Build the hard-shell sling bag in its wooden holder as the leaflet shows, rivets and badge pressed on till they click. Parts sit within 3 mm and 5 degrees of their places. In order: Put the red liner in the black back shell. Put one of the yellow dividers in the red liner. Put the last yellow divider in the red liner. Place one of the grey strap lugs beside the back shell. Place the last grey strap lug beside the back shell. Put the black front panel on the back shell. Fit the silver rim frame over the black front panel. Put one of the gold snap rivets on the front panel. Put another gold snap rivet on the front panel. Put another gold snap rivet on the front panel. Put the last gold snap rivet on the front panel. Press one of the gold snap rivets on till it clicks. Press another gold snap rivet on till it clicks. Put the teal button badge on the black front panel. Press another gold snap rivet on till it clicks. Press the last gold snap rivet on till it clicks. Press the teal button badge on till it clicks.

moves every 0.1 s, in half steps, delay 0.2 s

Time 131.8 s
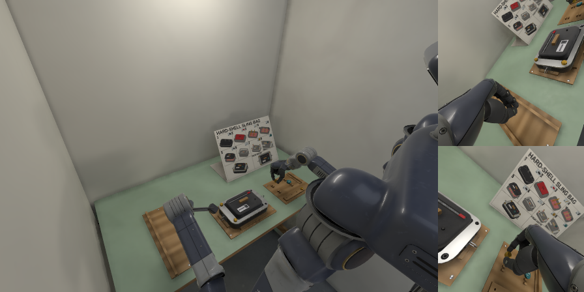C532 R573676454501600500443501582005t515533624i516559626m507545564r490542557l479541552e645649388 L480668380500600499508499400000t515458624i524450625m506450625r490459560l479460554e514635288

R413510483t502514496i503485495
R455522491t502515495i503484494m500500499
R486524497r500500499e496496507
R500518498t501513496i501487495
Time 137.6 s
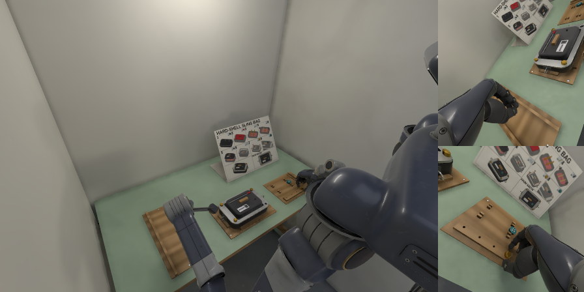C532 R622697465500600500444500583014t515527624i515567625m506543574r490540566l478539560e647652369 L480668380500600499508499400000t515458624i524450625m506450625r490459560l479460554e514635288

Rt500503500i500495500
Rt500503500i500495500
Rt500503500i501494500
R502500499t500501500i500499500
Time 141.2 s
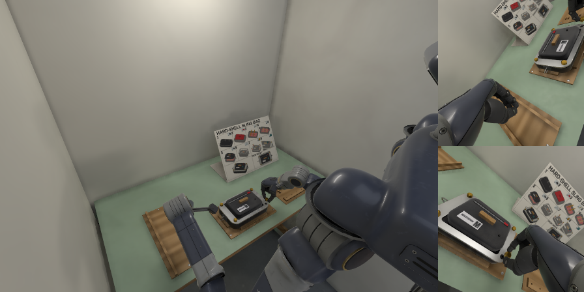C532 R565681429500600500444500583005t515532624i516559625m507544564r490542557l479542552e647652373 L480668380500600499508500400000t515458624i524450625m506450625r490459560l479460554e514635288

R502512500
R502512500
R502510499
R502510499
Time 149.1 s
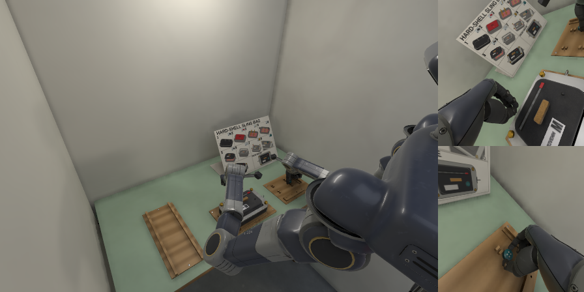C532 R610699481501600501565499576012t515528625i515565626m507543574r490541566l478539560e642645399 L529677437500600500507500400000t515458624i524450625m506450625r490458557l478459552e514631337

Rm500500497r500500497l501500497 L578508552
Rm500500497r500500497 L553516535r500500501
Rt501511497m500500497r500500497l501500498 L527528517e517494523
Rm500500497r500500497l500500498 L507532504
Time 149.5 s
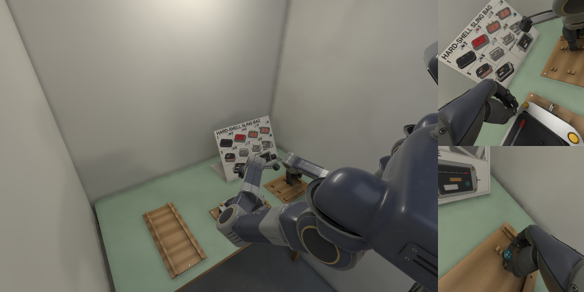C532 R610699481500600500565499576011t515528624i515564625m507544571r490541563l479539557e642645399 L547678449500600499507500400000t515457624i524449625m506450625r490458560l478460554e521628349

L499524498
Rt501510498m500500497r500501497l500500498 L499512496
L499512496t501496498i499503499m500502499
Rm500500497r500501497l500501498 L499520496t501492497i499505499m500504498r500500499l501499499
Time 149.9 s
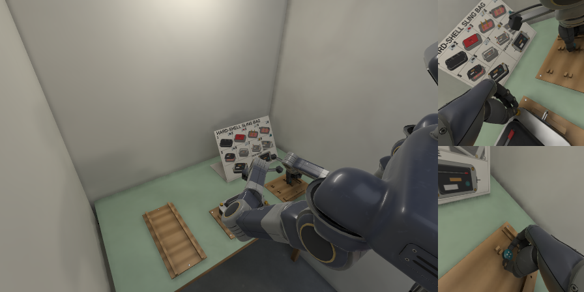C532 R610699481501600501565499576011t515528624i515564626m507544568r490540560l479539554e642645399 L550684452500600500507500400000t515457623i524449625m506450625r490458560l478460555e524628352

L499524496r500499498l501499498
Rm500501498r499501498l500501499 L497526495r500499497
L497526495l500499498
Lr500499498
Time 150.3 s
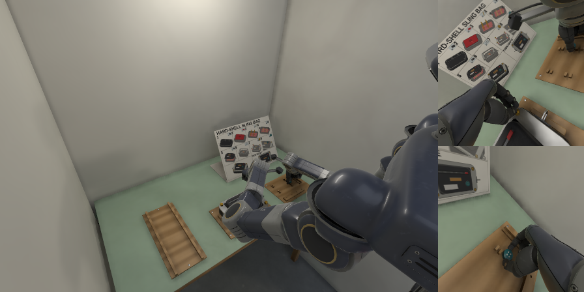C532 R610699481500600501565499576011t515528624i516564626m507544564r490542557l478540552e642645399 L550684452500600501507501400000t515456623i525450625m506450625r490458559l479459553e524628352

Rm500501499r500501499l500501499 Ll500499499
hold
Lt501494497r500500499
Lm499503498
R500502500 L499524496m499503499
R500490500 L501510496t501496499i499502499m500502499
R498472500 L503496497i499504499m500503500r500501501l500501501
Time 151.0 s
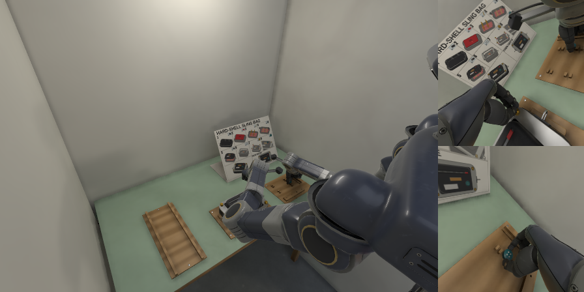C532 R610699481500600501565499576012t515528624i515564626m507546563r490543555l478542551e642645399 L550684452500600501507501400000t515457622i524450625m506450625r490457556l478458551e524628352

R499446498 L509486490m500502500r500501502
R496428491 L518478476t501494499i498503499m500503499
R482430473 L534480444t501492498i498503498m500503498r499500500l501500500
R467442459 L548492419t501491498i498504498r500499499e496534450
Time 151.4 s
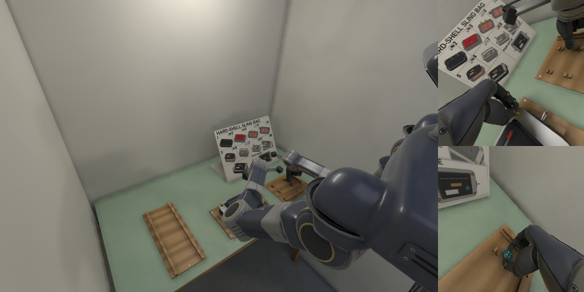C532 R609693481500600500565500576012t515528624i515564626m507546563r490543555l478542551e643645399 L551684452500600500507500400000t515458623i525451625m505451625r490458557l478459552e524628352

R464460461 L554498410m500504498l500499499e503536445
R472476471 L551502417r500499499e510534449
R483488484t502510497 L533512446t501496499i499503499m500502499r500499498l500499499
R492494492 L517520473t500499499i499502499m500501499r500501500l501501501
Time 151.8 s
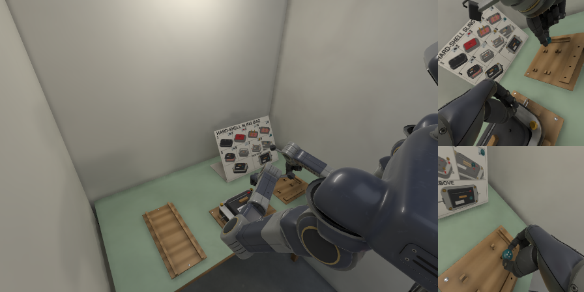C532 R603680474500600500565500576012t515528624i515564626m507546563r490543555l478542551e641645399 L562681435500600501507501400000t515456623i524450625m506450625r490457557l478458551e524637339

L507516489i499502499r500501502l501501502
Lm500501499r500501503l501501503
R501500496 L500504498t501496499i499503499m500502499r500501503l500501502
L500506498t501492497i499505498m500504498r500500501
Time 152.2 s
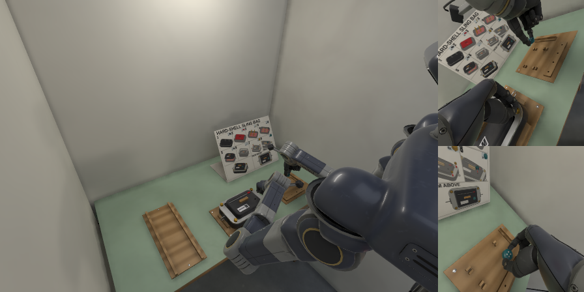C532 R601679473500600500565500576012t516528624i515564626m507546563r490543555l478542551e640645399 L565684429500600500507500400000t515457623i524449625m506450625r490458558l479459552e526639336

L499512496t501491497r500499498l500500499
L499520496l500499498
R500500500 L499524496r499499497
L499528498l500499498
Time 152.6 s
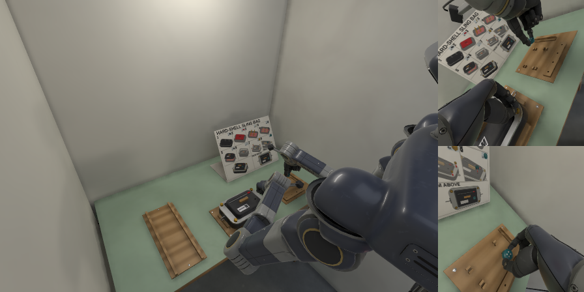C532 R601679472500600500565500576012t516528624i515564626m507546563r490543555l478542551e640645399 L565684429500600501507501400000t515456623i524450625m506451625r490458559l478460554e526639336

L499528498t501492498
hold
hold
hold
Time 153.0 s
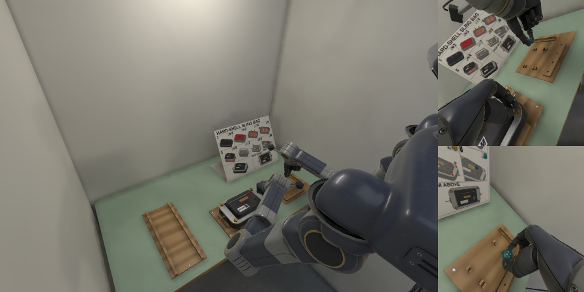C532 R601679472500600500565500576012t516528624i515564626m507546563r490543555l478542551e640645400 L565684429500600501507501400000t515456623i524450625m506450625r489457556l478458551e526639335

hold
hold
hold
R501502502
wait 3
R500500502 L500514498
L502496499
L499472498
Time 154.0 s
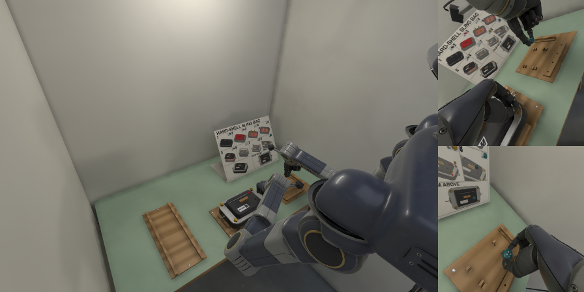C532 R601679472500600500565500576012t516528624i515564626m507546563r490543555l478542551e640645400 L565684429500600501507501400000t515456623i524450625m506450625r489457556l478458551e526639336

R497496495 L486450490
R481494475500490500500 L447456465i498505498e474500463
R457494455500476500500 L407474443e469510425
R438494442502468500500 L385486431e477514406
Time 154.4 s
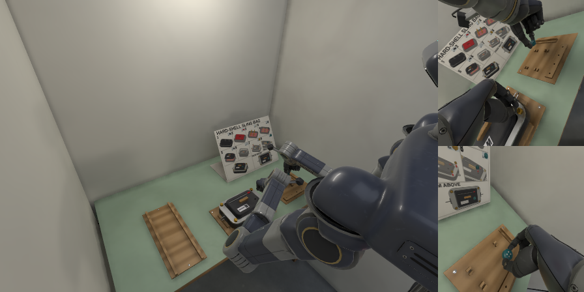C532 R601679473500600500565500576012t516528624i515564626m507546563r490543555l478542551e640645400 L564679429500600500507500400000t515455624i525449625m506450625r489457556l478458551e525639336

R429492438500464500500 L381490430e487512407
R427494435500462500500 L383492431e490506411
R427494435500462500500 L382492433t500496499i499504499m500503499r500499499e490498420
R427494435500462502500 L382492433t500499499i499502499m500502499r500500501l501500501e488492429
